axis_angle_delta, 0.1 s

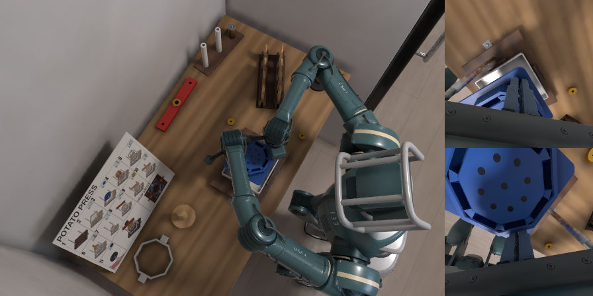R 344 -160 156, -1 -1 -100, 50 -87 0, 4. L 472 -86 160, 2 2 -100, 51 -86 0, 5. Base. Camera 340 364 1607, 11 -32 -94, -96 -26 -3

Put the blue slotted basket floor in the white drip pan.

right position: 0.3 0.1 -3.5; rotation: 0.36 -0.60 -0.71 0.6; gripper: 0.7
left position: -0.5 -0.4 -3.6; rotation: -0.48 0.80 -0.37 0.8; gripper: 0.7
base: 0.0 0.0 0.0
